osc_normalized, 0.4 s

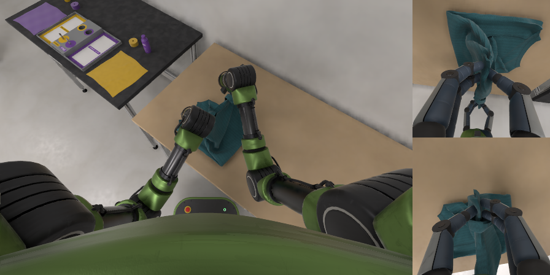R 604 -122 209, 23 -31 -92, -66 -75 9, 3, tips 0 -14 144, 12 6 147, -12 7 146. L 445 10 209, 23 -31 -92, 66 75 -9, 0, tips 0 14 144, 12 -4 146, -12 -1 146. Base. Head 0 66. Camera 97 5 879, 40 0 -92, 0 -100 0

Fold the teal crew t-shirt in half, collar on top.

[-0.006, -0.006, 0.003, 0.000, 0.000, 0.000, 1.00, 0.000, 0.000, 0.000, 0.000, 0.000, 0.000, 0.000, 0.000, 0.000, -0.006, -0.006, 0.003, 0.000, 0.000, 0.000, 1.00, 0.000, 0.000, 0.000, 0.000, 0.000, 0.000, 0.000, 0.000, 0.000, 0.070, 0.079, 0.000, 0.000, 0.000]
